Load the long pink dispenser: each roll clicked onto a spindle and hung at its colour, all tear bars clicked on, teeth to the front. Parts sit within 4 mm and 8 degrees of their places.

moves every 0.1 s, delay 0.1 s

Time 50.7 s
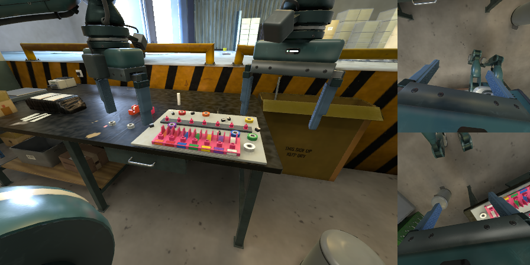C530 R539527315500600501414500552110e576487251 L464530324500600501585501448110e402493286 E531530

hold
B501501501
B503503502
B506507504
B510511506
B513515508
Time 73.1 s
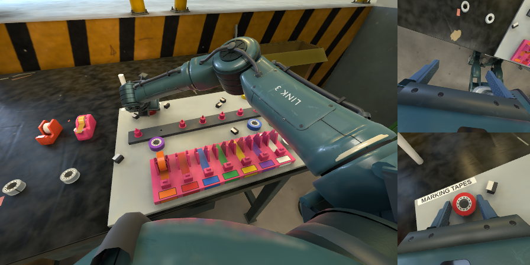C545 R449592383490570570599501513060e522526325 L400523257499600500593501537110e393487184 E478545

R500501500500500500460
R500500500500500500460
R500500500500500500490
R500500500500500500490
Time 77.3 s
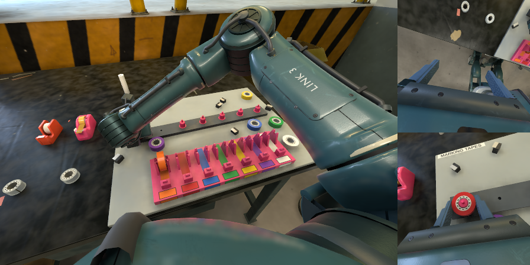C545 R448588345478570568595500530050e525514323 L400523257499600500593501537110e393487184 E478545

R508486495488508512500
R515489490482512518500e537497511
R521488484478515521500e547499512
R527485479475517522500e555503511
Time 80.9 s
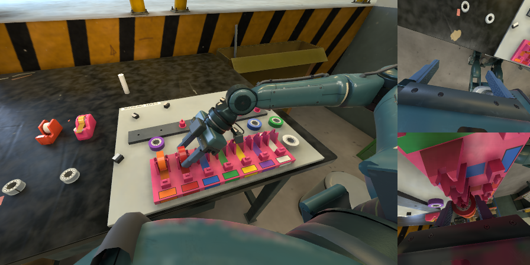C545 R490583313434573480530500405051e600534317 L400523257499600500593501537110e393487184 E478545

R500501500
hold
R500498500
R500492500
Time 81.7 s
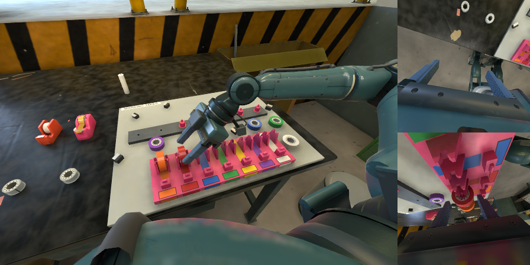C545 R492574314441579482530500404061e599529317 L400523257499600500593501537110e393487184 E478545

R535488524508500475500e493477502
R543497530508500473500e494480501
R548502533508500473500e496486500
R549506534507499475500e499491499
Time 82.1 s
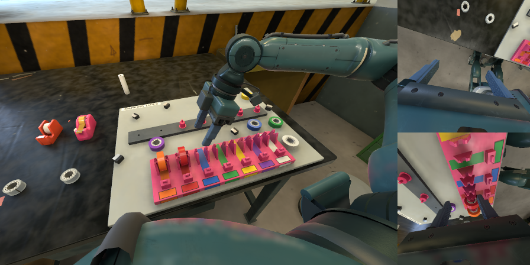C545 R508571326473596492529500404061e598522317 L400523257499600500593501537110e393487184 E478545

R551508535507499476500e501493498
R551510535507500476500e500495499
R552511535507500476500
R550513534507500475500
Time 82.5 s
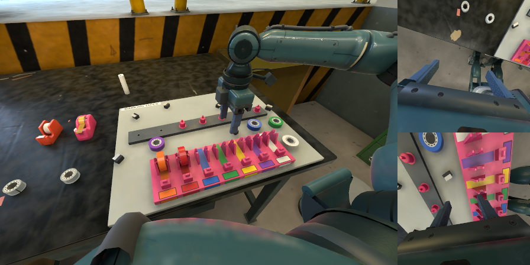C545 R529574340506600502530500405061e598520317 L400523257499600500593501537110e393487184 E478545

R550515533508500475500
R548516532508499473500
R544516529508499472500e488500508
R535515524509499472500e482498511
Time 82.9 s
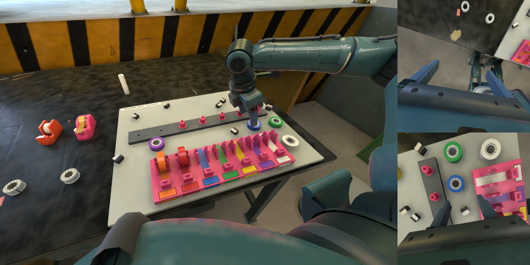C545 R550581355546588514530499405061e595521319 L400523257499600500593501537110e393487184 E478545

R525513518509499474500e478500513
R514511510507499480500e479502512
R506507504504499487500
R502503502
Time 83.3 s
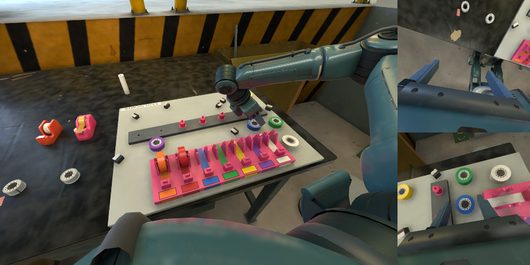C545 R556585359566572521531500405061e587521323 L400524257499600500593501537110e393487184 E478545

R500501500501500498500
R500501500
hold
hold
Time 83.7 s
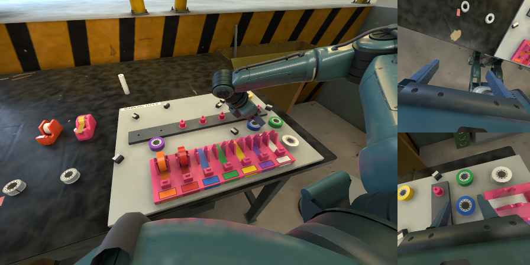C545 R556585359566572522530501405061e586521324 L400523257499600500593501537110e393487184 E478545

hold
R501506500
R502512500
R502516500
R501515500500500500493
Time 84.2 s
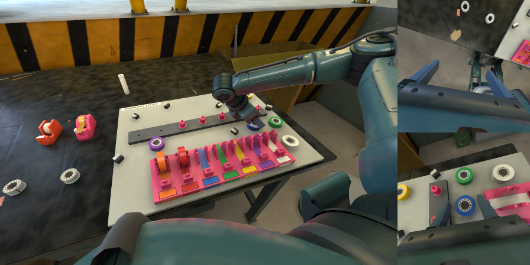C545 R556589359566572522530501405061e586523324 L400523257499600500593501537110e393487184 E478545

R500512500
R500508500
hold
hold
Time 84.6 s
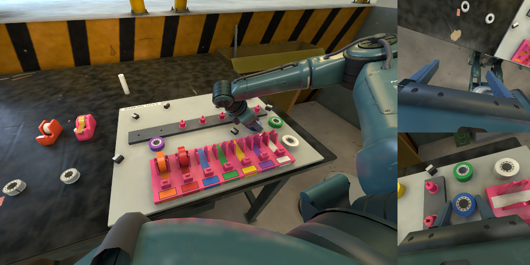C545 R556593359566572522530501405054e586525325 L400523257499600500593501537110e393487184 E478545

hold
R500500500500500500460
R500500500500500500460
R500501500500500500460
R500501500500500500490
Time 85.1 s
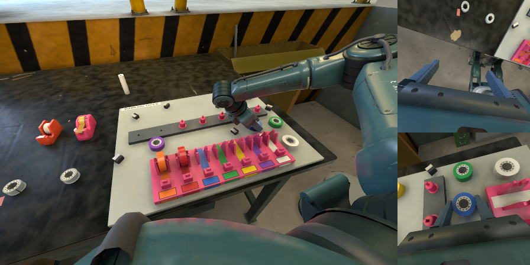C545 R556593359566572522530501405051e586525325 L400524257499600500593501537110e393487184 E478545

R500501500500500500490
R500501500500500500490
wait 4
R499494500500498501500
R495487501499493502500
R482479502498484503500
R468477503498475504500
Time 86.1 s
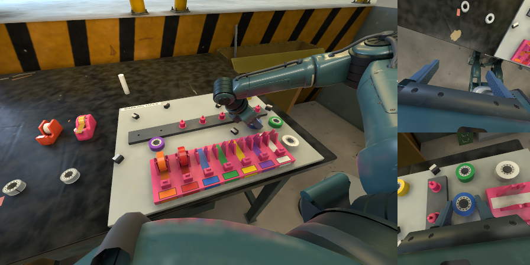C545 R551586359560574531545500411051e587522324 L400523257499600500593501537110e393487184 E478545

R453478505499470504500e489482501
R444481506500469502500
R438485505501469500500
R436489505502470499500
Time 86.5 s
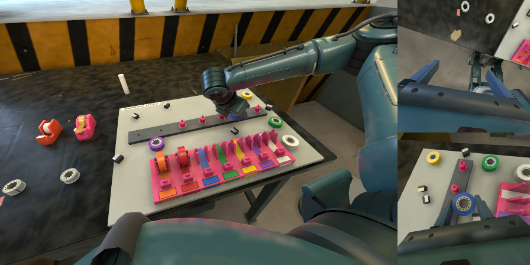C545 R531579361542575551576501435051e579516325 L400523257499600500593501537110e393487184 E478545

R438494505503473498500
R444499505504478497500
R460505503503487498500
R476508501e478501504
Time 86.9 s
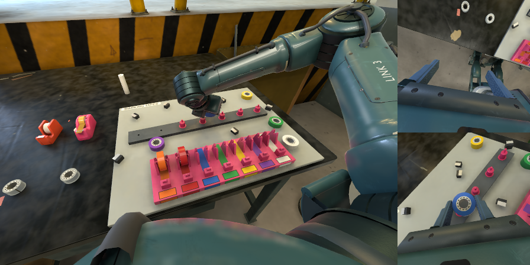C545 R508579362527571565592500462051e565515329 L400523257499600500593501537110e393487184 E478545

R489505500
R497502500
hold
hold
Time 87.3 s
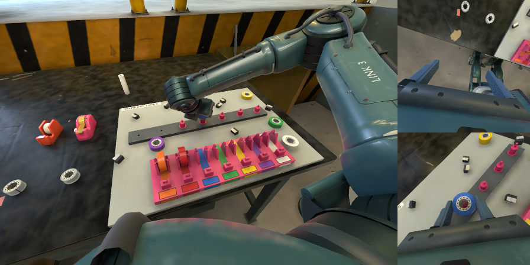C545 R506580362526571565592501462051e562515329 L400524257499600500593501537110e393487184 E478545

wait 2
R501504501
R501509501
R501512501
R500511500
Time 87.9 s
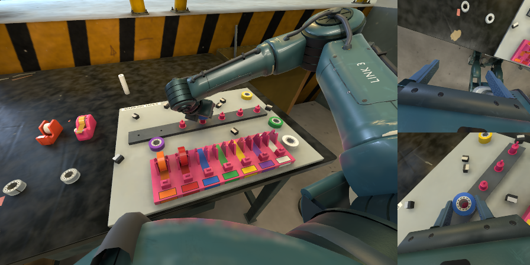C545 R506583363527571565592501462051e561517330 L400524257499600500593501537110e393487184 E478545

R500511500
R500513500
R500515500
R500515500
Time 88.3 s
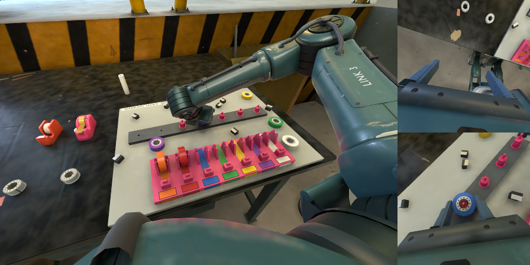C545 R506588363527571565592501462051e560520331 L400524257499600500593501537110e393487184 E478545

R500515500
R501519499
R501520499
hold
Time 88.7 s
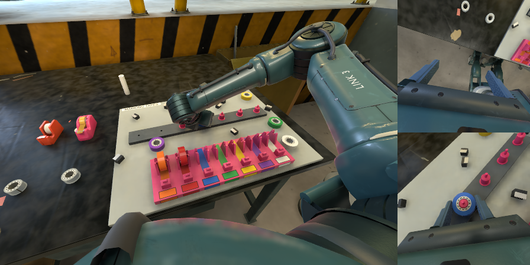C545 R506590364527569567592502461052e559522332 L400524257499600501593501537110e393487185 E478545

hold
R501516499
R501515499
R501510499
R501503499
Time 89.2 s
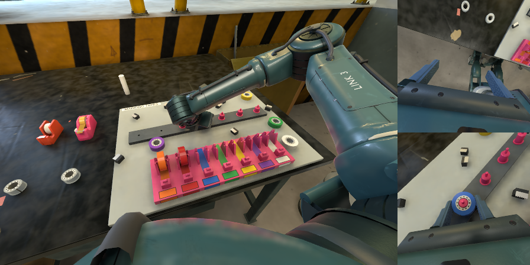C545 R506590363527569567592502461051e559522332 L400524257499600501593500537110e393487185 E478545

R501493500
R501483499497500502500
R500478496496502508500
R499483491493505515500e524492495
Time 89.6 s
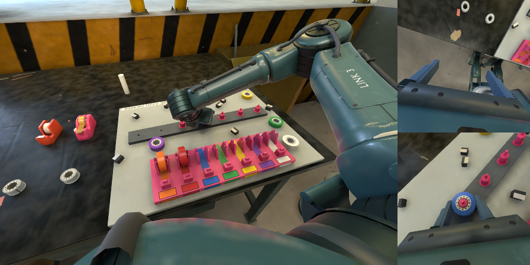C545 R506586362525572564592502461051e564519330 L400523257499600500593501537110e393487184 E478545

R499486482488507522500e534495492
R499485473484509527500e541501490
R499485465482511529500e544504487
R499487461481512528500
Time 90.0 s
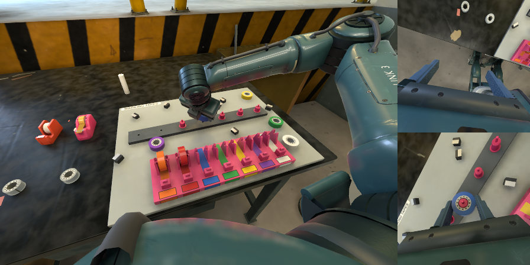C545 R506578352501589545581526447051e579518326 L400523257499600500593501537110e393487184 E478545

R498488458479512526500
R497488457478511525500
R497490457477512524500
R498492458475512524500
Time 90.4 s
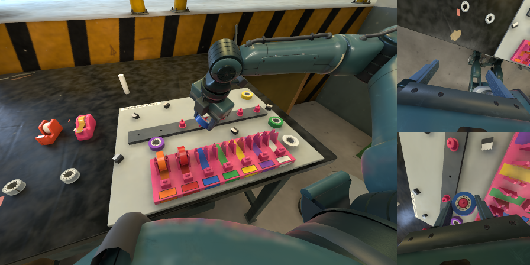C545 R505574336475594522562533428051e596523319 L400523257499600500593501537110e393487184 E478545

R498495461474512523500
R498498466473512522500
R498501474473511520500
R498504482474509517500e520512481
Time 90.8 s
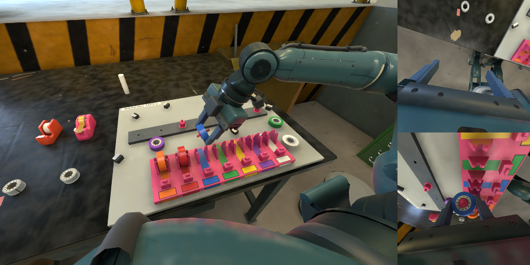C545 R504571321447585494539518410051e608530310 L400523257499600500593501537110e393487184 E478545

R498504491481506512500
R499503496488503508500
hold
R500501500498501501500
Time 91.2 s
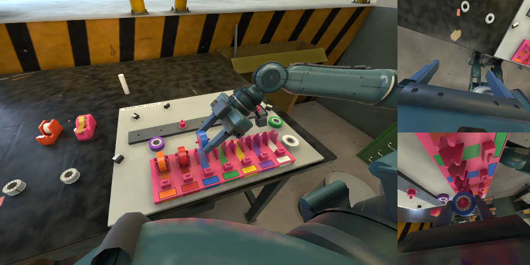C545 R504573317433572479530500405051e612533306 L400523257499600500593501537110e393487184 E478545

hold
hold
R500504499
R500508499501499499500
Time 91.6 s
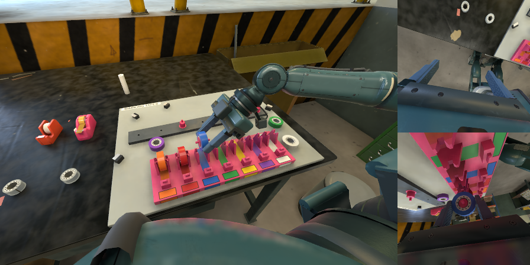C545 R504573317433572479529500404051e612533306 L400523257499600500593501537110e393487184 E478545

R500512500
R500514500500500499500
R500515500
R501515499
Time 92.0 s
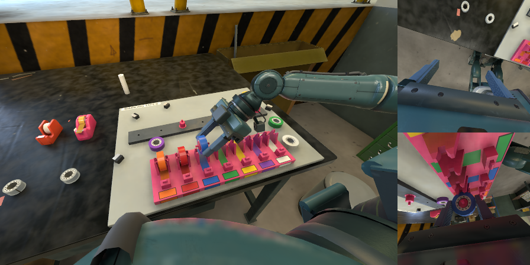C545 R504578317434572479530500405051e612534307 L400523257499600500593501537110e393487184 E478545

R500512500
R500509500
R500506500
R500504500
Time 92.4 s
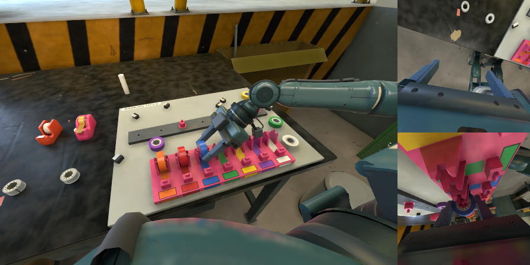C545 R504583317434572479530500405051e611536307 L400523257499600500593501537110e393487184 E478545

R500502500
hold
hold
R500501500500500500516
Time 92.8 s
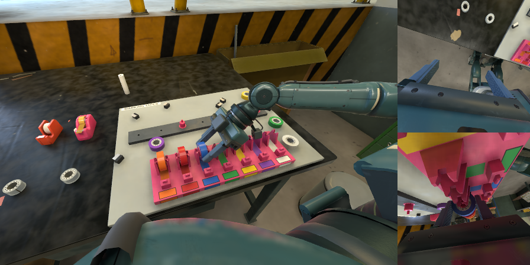C545 R504583317434572479530500405051e611536307 L400523257499600500593501537110e393487184 E478545

hold
R500501500
hold
R500496500
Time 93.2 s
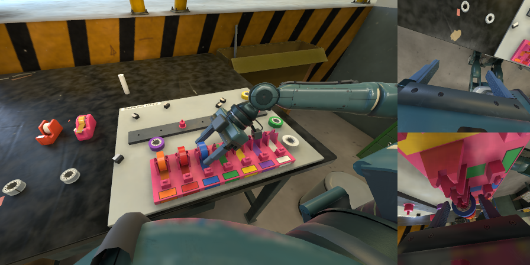C545 R504584317434572479530500405067e611536307 L400523257499600500593501537110e393487184 E478545

R500488500
R505479503506498498500
R513472509516494494500
R525473516523490491500
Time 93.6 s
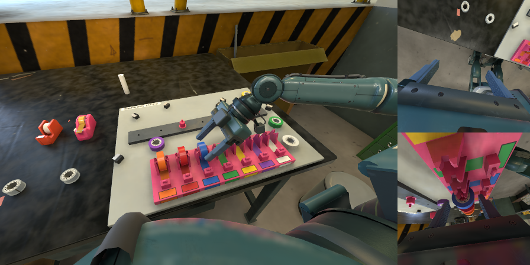C545 R506576319437576485534509406067e613533305 L400523257499600500593501537110e393487184 E478545

R537478523527488489500
R545485529528487488500
R550491532527486487500
R552496533525487486500
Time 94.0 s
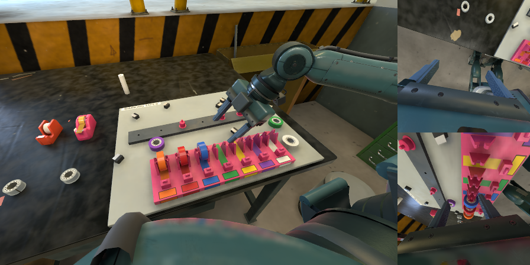C545 R524569330452587508553536423067e619532297 L400523257499600500593501537110e393487184 E478545

R554500533523487485500
R555503534522487484500
R555506534521487484500
R554509534521487483500
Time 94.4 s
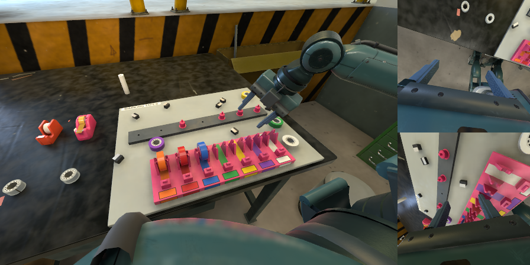C545 R546569344468590529574543449067e625534286 L400523257499600500593501537110e393487184 E478545

R554512533521487481500e510508475 Le500500499
R551515531521487479500
R547518529522486477500
R541523524521486475500
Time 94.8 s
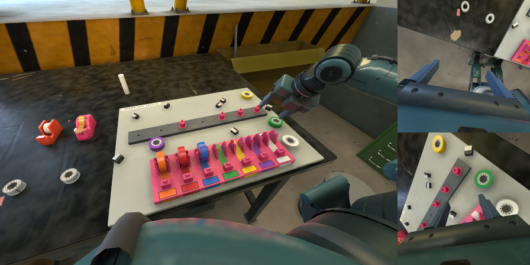C545 R567576358486584552592530476067e628537276 L400523257499600500593501537110e393487184 E478545

R531524519520487475500
R519521512516490479500
R508516505511493485500
R502509502506496491500
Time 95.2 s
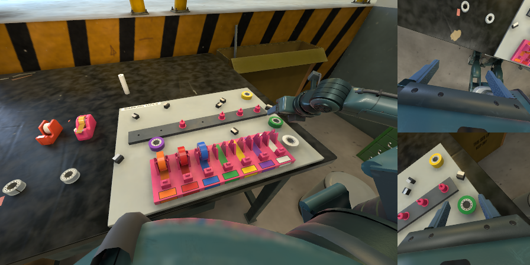C545 R577584363501572570600504494067e629537272 L400523257499600500593501537110e393487184 E478545

R500504501
hold
hold
hold
R499505500
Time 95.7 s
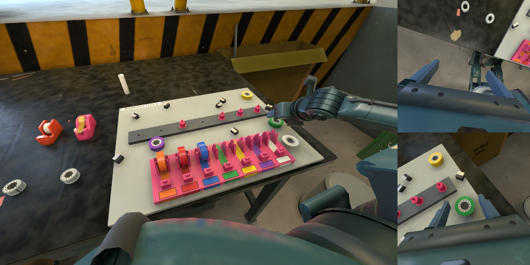C545 R577585364502570571600501496067e629537272 L400523257499600500593501537110e393487184 E478545

R498510501
R499514501
R500514500500500500493
R500512500
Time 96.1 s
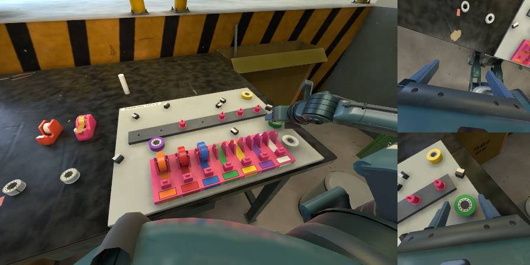C545 R577591364502570571600501496061e629536274 L400523257499600500593501537110e393487184 E478545

R500508500
R500504500
hold
hold
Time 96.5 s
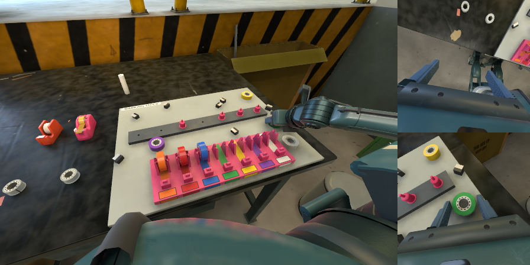C545 R576592364502570571600501496060e629536275 L400523257499600500593501537110e393487184 E478545

R500500500500500500460
R500500500500500500460
R500500500500500500460
R500500500500500500490
R500500500500500500490
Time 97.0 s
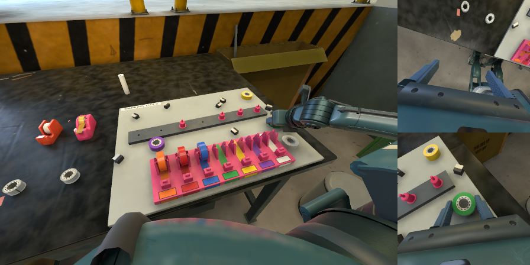C545 R577592364502570571600501496051e629536275 L400523257499600500593501537110e393487184 E478545

R500500500500500500490
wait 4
R498494501500498500500
R493488502500496500500
R480481507499491500500
R466477512499487500500
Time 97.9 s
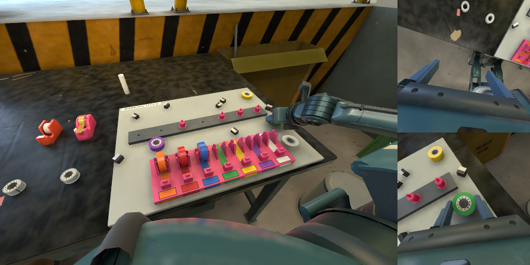C545 R573588365498571571600501502051e628536276 L400523257499600500593501537110e393487184 E478545

R455476516500484500500
R450480517500484501500
R449485518501486501500
R453491516501488500500
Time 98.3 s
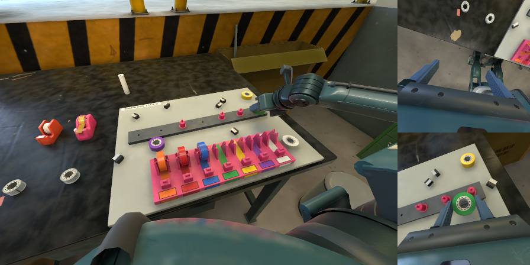C545 R553579372482571569597501524051e623536289 L400523257499600500593501537110e393487184 E478545

R467499511501493500500
R481504506e490497516
R492505502
hold
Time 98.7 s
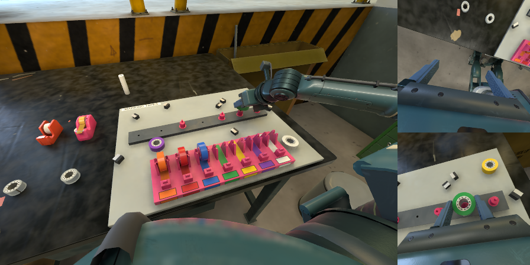C545 R543581375478570568595501530051e619536297 L400524257499600500593501537110e393488184 E478545

hold
hold
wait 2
R500504500
R500508500
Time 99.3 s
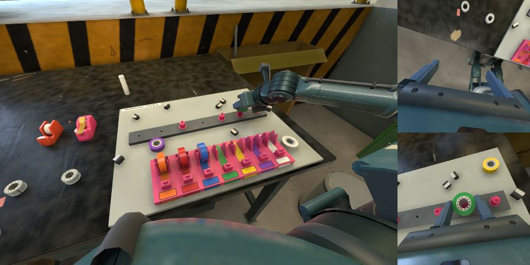C545 R543581375478570568595501530051e619536297 L400524257499600500593501537110e393488184 E478545

R499511500
R499511500
R500512500
R501513500
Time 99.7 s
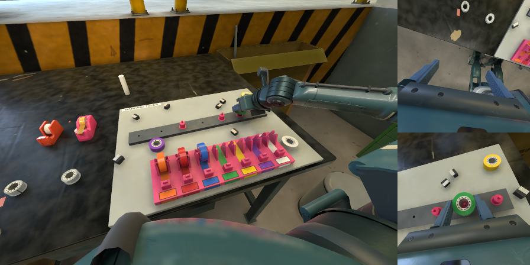C545 R543585375478570568595501530051e618537298 L400524257499600500593501537110e393488184 E478545

R500514500
R500516500
R500515500
R501519499
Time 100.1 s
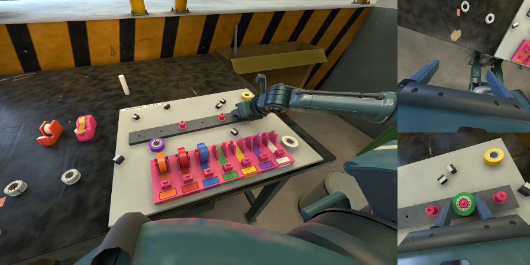C545 R543590376478568569595501530051e618538299 L400525257499600500593501537110e393488185 E478545

R501519499
hold
hold
R501510499
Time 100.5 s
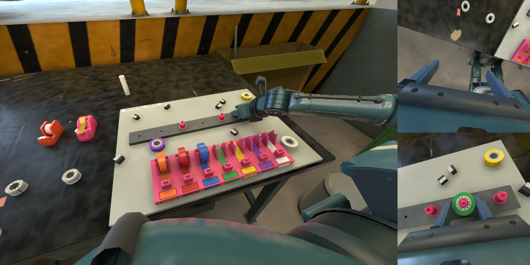C545 R543590376477567571595501530051e618538299 L400525257499600501593500537110e393488185 E478545

R501502499
R501492499
R500483499497500501500
R498481496494503506500
